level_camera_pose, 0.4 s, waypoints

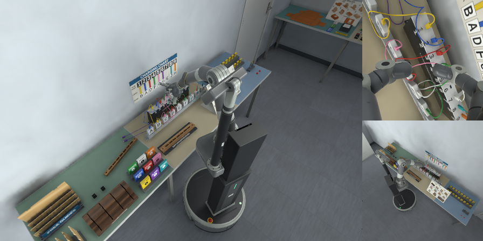R -109 1154 1211, -55 82 16, -31 -38 87, 30, tips 0 -28 158, 30 125 157, 0 25 160, -30 125 157. Base. Camera 1442, 0 76 65, 100 0 0
R473788553445582516469462587030t500500500i500500500m500500500r500500500 B500500500

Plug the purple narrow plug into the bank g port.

R458791540447585510434452558029t500499500i500501500r500501500
